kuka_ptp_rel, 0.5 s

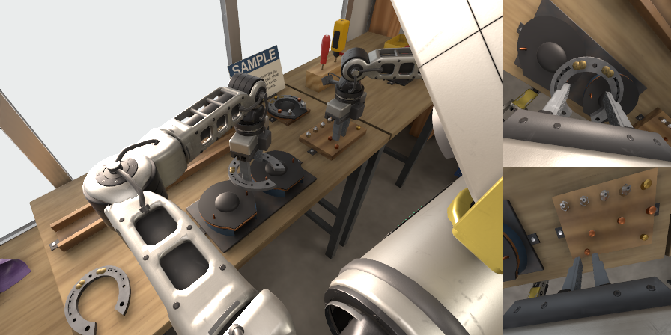R joints 89 59 -93 102 -92 86 -144, 445 -284 74, 0 0 -100, 12 -99 0, 19. L joints 92 13 -91 82 -89 89 -78, 464 6 104, 0 0 -100, 53 -85 0, 62. Torso joints 406. Base. Camera 62 246 582, 60 -35 -72, -56 -83 -6

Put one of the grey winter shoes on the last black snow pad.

L: PTP_REL {A1 -0.27, A2 -8.15, A3 0.24, A4 -8.76, A5 -0.29, A6 0.00, A7 -23.19}
L: GRIP(72.6)
